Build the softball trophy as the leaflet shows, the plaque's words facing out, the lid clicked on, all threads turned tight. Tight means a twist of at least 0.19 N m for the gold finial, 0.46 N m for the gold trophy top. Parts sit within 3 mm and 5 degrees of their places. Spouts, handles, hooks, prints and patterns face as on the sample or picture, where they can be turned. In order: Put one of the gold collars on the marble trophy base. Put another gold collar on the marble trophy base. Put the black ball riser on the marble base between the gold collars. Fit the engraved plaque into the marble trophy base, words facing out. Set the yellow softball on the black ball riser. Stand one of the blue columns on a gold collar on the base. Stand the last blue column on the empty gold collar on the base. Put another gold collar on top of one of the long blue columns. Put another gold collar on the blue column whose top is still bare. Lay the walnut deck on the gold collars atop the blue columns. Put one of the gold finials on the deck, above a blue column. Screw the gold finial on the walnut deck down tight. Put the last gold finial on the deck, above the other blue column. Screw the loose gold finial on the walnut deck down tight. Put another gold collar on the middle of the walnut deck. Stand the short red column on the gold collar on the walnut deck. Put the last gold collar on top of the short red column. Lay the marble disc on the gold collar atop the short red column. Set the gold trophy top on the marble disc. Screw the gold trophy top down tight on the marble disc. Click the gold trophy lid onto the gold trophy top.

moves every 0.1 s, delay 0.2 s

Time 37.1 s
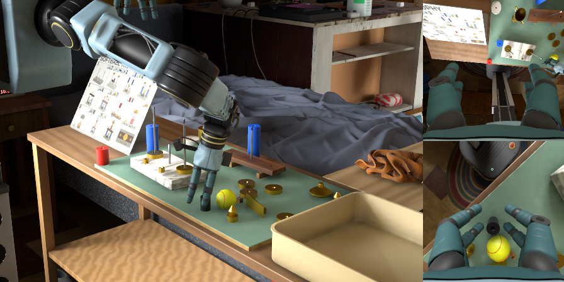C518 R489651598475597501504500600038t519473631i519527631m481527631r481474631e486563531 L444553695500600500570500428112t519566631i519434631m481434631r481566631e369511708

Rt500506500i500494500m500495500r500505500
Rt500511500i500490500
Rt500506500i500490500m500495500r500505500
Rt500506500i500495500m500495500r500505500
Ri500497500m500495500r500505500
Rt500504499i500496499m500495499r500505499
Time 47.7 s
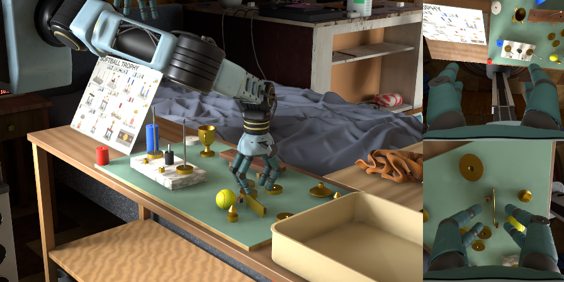C518 R523643595500600500408500460037t519473631i519526631m481526631r481473631e489557533 L444553695500600500570500428112t519566631i519434631m481434631r481566631e369511708

hold
Rt500512500i500489500m500489500r500512500
Rt500508498i500488497m500487497r500513497
Rt500504500i500496500m500496500r500504500
Rt500504500i500496500m500496500r500504500
Rt500503501m500498501r500502501
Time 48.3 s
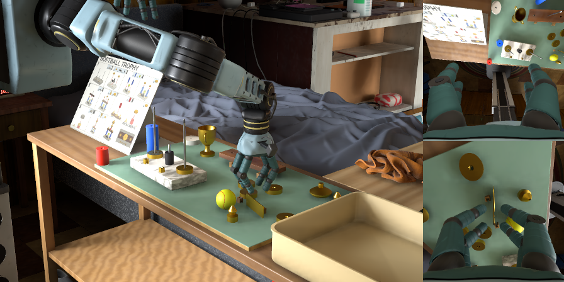C518 R523643595500600500408500460020t519481630i519518630m481517630r481482630e489557533 L444553695500600500570500428112t519566631i519434631m481434631r481566631e369511708

Rt500503500m500498500r500502500
Rt500513494i500480491m500479491r500521491
Rt500501500i500499500m500499500r500502500
R499503500t500509497i500487495m500487495r500513495
R498511500t500494503i500508504m500508503r500492503
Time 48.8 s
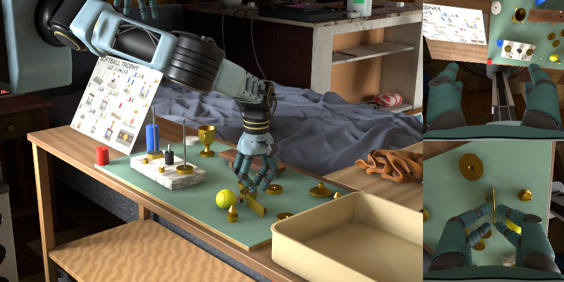C518 R523643595500600500408500460003t519490629i519509628m481508628r481492628e489557533 L444553695500600500570500428112t519566631i519434631m481434631r481566631e369511708

R498518499m500507503
R498523499t500494502r500492503
R498523500
R498520500
R498514500
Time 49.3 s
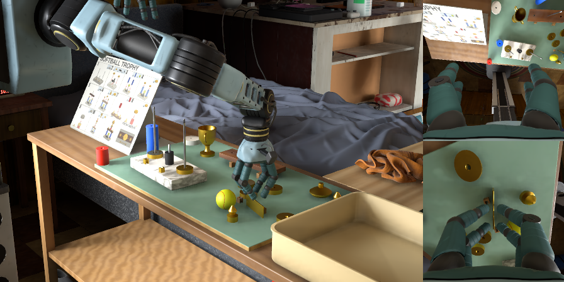C518 R523648595500600500408500460012t519485631i519514631m481514631r481486631e489559534 L444553695500600500570500428112t519566631i519434631m481434631r481566631e369511708

hold
hold
hold
hold
Rt500505500i500495500m500495500r500505500
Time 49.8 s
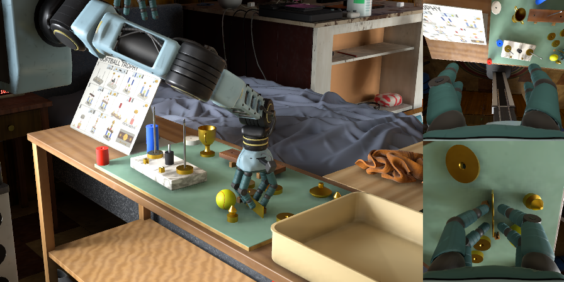C518 R523653595500600500408500460014t519485631i519515631m481515631r481485631e489562536 L444553695500600500570500428112t519566631i519434631m481434631r481566631e369511708

hold
Ri500495500m500494500r500505500
R499499500t500505500i500495500m500494500r500505500
Rt500505500i500495500m500494500r500505500
Rt500505500i500495500m500495500r500505500
Rt500505498i500491496m500490496r500509496
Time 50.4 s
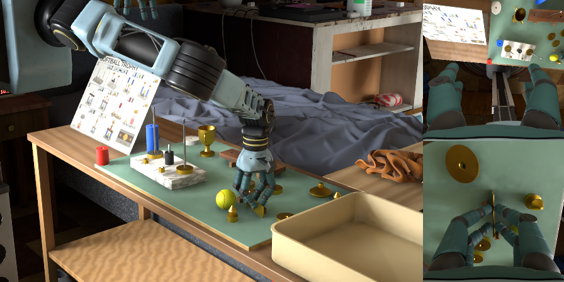C518 R523653595500600500408500460002t519491631i519509631m481508631r481491631e489562536 L444553695500600500570500428112t519566631i519434631m481434631r481566631e369511708

Rt500517490i500473483m500472482r500527483
Rt500527480i500460466m500460465r500540466
Rt500529478i500458462m500458460r500542462
R499497500t500528479m500459461
R499489500i500459463
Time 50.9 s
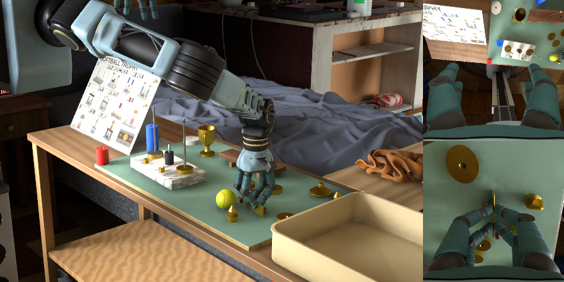C518 R523653595500600500408500460000t519494630i519506631m481506631r481494631e489562536 L444553695500600500570500428112t519566631i519434631m481434631r481566631e369511708

R498478500t500527481
R496463500500502500500
R492453501500505500500
R485455504500512500500
R476463506500520500500
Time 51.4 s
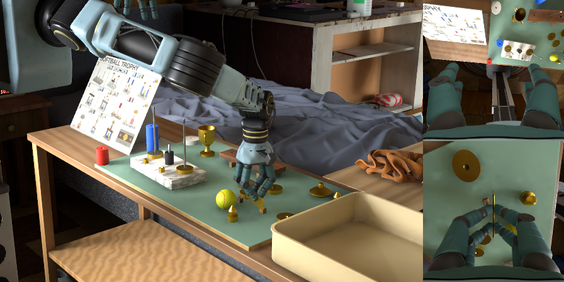C518 R523646595500600500408500461000t519494630i519506631m481506631r481494631e489560534 L444553695500600500570500428112t519566631i519434631m481434631r481566631e369511708

R465473509500530500500
R457479511500538500500
R451483514500544500500
R449485516500547501500
R449486519500549501500
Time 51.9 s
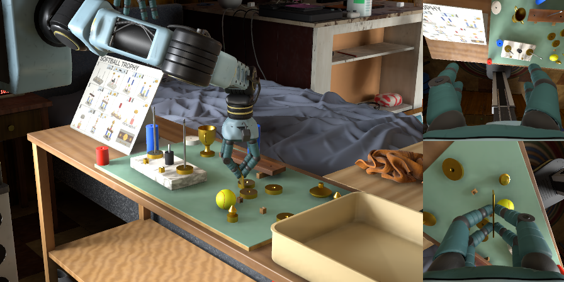C518 R513634598501600500400501492000t519494630i519506631m481506631r481494631e488554530 L444553695500600500570500428112t519566631i519434631m481434631r481566631e369511708

R450486521500550501500
R452486523500550501500
R453486525500550501500e507512516
R455486526500550501500e509512521
R457485528500550500500e509517525
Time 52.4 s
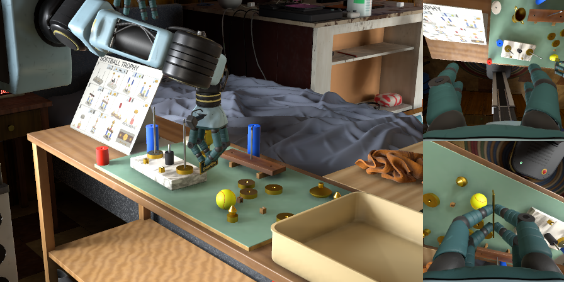C518 R494629605500600500415500553000t519494630i519506631m481506631r481494631e488555530 L444553695500600500570500428112t519566631i519434631m481434631r481566631e369511708

R459485530500550500500e509520530
R460485532501549500500
R463486535501549500500
R464486537501550500500
R466486539500550500500
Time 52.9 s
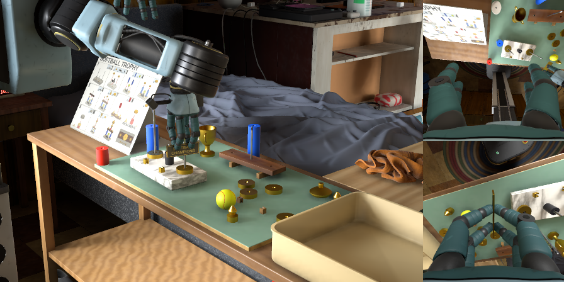C518 R478623616500600500464500593000t519494630i519506631m481506631r481494631e491561540 L444553695500600500570500428112t519566631i519434631m481434631r481566631e369511708

R468485541500550500500
R470485543500550500500
R472486546501549500500
R474489546501548500500e494512557
R477494545501546500500e494506554
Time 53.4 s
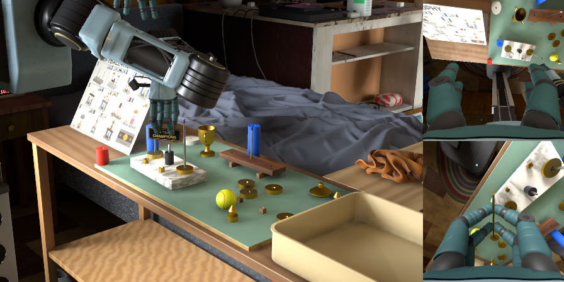C518 R467618631500600499528501596000t519494630i519506631m481506631r481494631e492571558 L444553695500600500570500428112t519566631i519434631m481434631r481566631e369511708

R481508540501540500500e492506544
R485522533501533500500
R489535524501523500500
R492542515501516500500
R495544508
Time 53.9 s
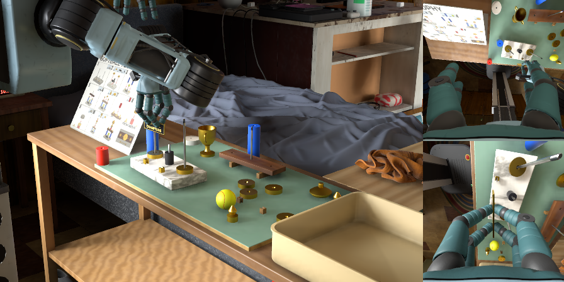C518 R459620647500600499574500568000t519494630i519506631m481506631r481494631e489576577 L444553695500600500570500428112t519566631i519434631m481434631r481566631e369511708

R497544503501505499500
R499539501
R499532500
R500521499t500526482i500459462m500459461r500541462
hold
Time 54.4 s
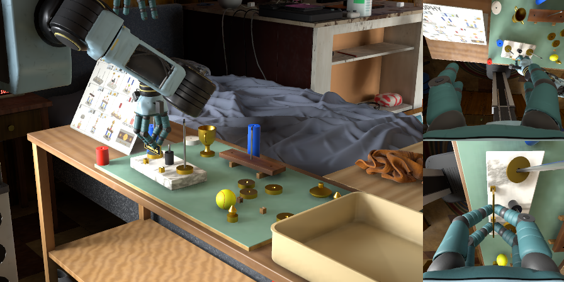C518 R457636651500600500581500559000t519494630i519506631m481506631r481494631e485582580 L444553695500600500570500428112t519566631i519434631m481434631r481566631e369511708

hold
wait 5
R500500499
hold
hold
R500502497503500501500
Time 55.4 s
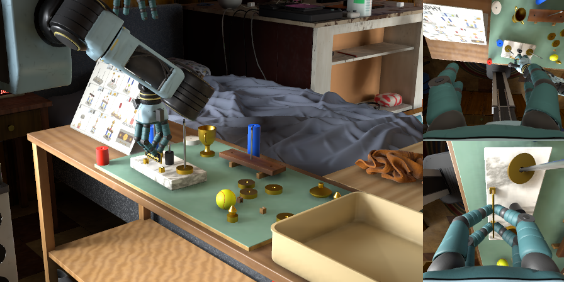C518 R458640651501600500581499559000t519494630i519506630m481506631r481494631e484583579 L444553695500600500570500428112t519566631i519434631m481434631r481566631e369511708

R500503496506499502500
R500504496507499502500
R500504497
R500505498
R499505499
R500504499
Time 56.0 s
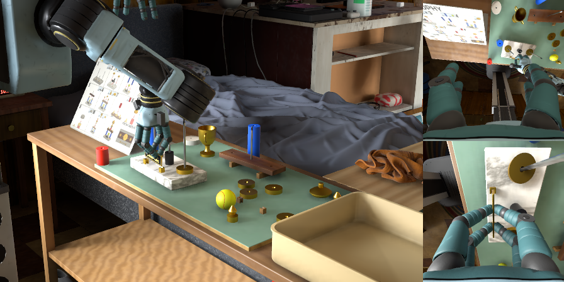C518 R458641650499600506580497559000t519494630i519506630m481506631r481494631e484584575 L444553695500600500570500428112t519566631i519434631m481434631r481566631e369511708

R500502498
R501501497
hold
R501502497499500500500
R501502498498500499500
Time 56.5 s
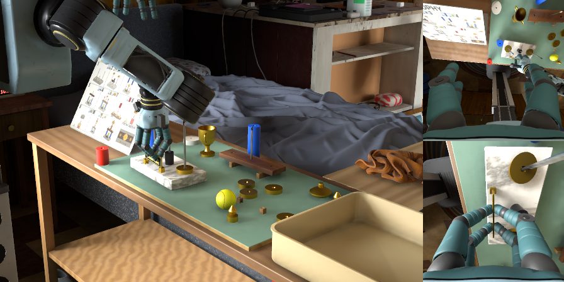C518 R458642650499600507580497560000t519494630i519506630m481506631r481494631e484584574 L443553695500600500570500428112t519566631i519434631m481434631r481566631e369511708

R500503498497500498500
R500503499496500497500
R500504499
R500506500497500498500
R499507500
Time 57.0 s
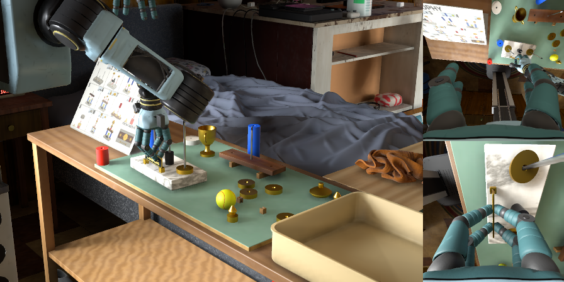C518 R458643650501600504580497560000t519494630i519506630m481506631r481494631e484584575 L443553695500600500570500428112t519566631i519434631m481434631r481566631e369511708

R499509500498500499500
R499511500
R499512499t500526483m500459460r500541461
R499511499
hold
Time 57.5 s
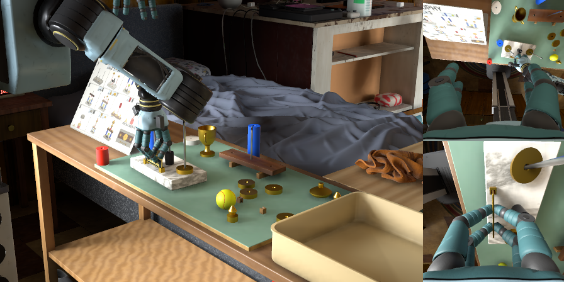C518 R458644650502600502580497560000t519494630i519506630m481506631r481494631e483585577 L443553695500600500570500428112t519566631i519434631m481434631r481566631e369511708

R500505499
R500502499
hold
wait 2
Rt500514493i500476485m500475484r500525484
Rt500499500i500499500m500499500r500499500
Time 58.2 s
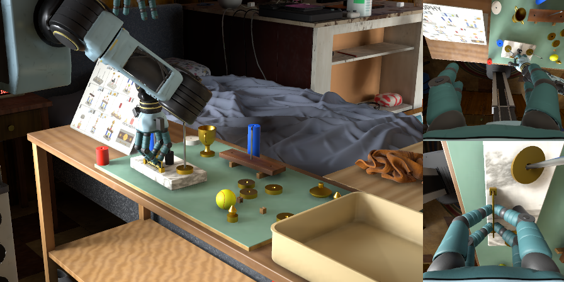C518 R458645650502600501580498560000t519494630i519506630m481506631r481494631e483585577 L443553695500600500570500428112t519566631i519434631m481434631r481566631e369511708

Rt500498500i500502500m500502500r500498500
Rt500496500i500504500m500504500r500496500
Rt500496500i500504500m500504500r500497500
R499501499t500497500
Rt500499500i500503500m500504500r500497500
Rt500499501i500503500
R499494499t500498501m500503500r500498500
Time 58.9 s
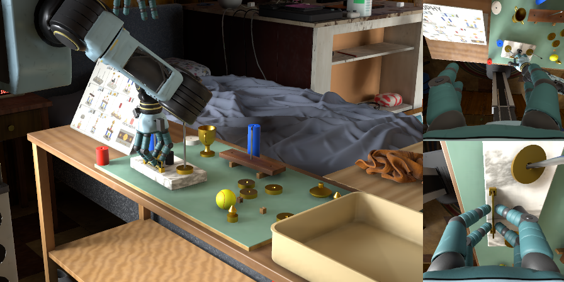C518 R458646650502600501580498560006t519488630i519510631m481510631r481489631e483585577 L444553695500600500570500428112t519566631i519434631m481434631r481566631e369511708

R499486499i500502500e505493502
R500477496r500499500
R502472490
R504475478
R508483462500499500500
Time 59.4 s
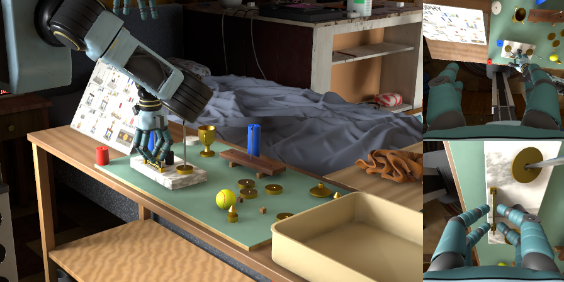C518 R458643650502600501580498560011t519486631i519513631m481514631r481487631e484584577 L444553695500600500570500428112t519566631i519434631m481434631r481566631e369511708

R512492448500498500500
R518498438499497500500
R525501435
R531502435499497501500
R538503439499497501500
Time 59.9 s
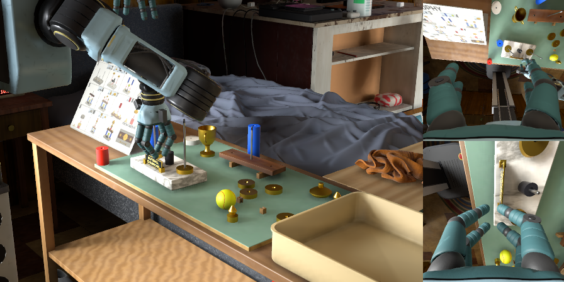C518 R461637636502600502579497561011t519486631i519514631m481514631r481486631e488579564 L444553695500600500570500428112t519566631i519434631m481434631r481566631e369511708

R545503443499497501500
R551503448498497501500
R557502455499497500500
R561502462499497500500
R565501469499497500500
